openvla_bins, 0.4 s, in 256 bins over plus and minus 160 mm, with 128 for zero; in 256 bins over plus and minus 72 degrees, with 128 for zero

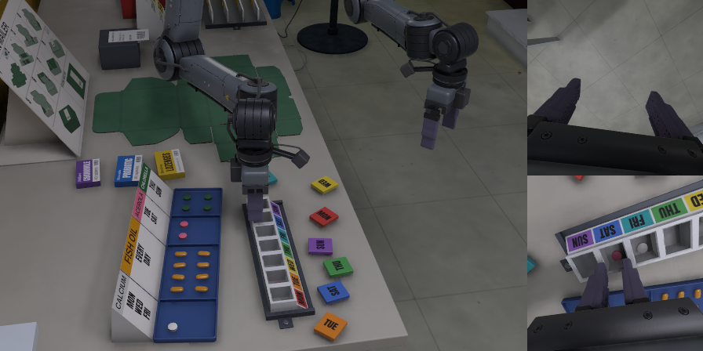R -17 67 1302, 0 81 59, 2 59 -81, 23. L 380 -94 1428, 0 81 59, 61 -47 64, 94. Base. Camera 1669, 0 -81 -59

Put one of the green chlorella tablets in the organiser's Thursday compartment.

70 109 154 128 128 128 63 128 128 128 128 128 128 255 128 128 128
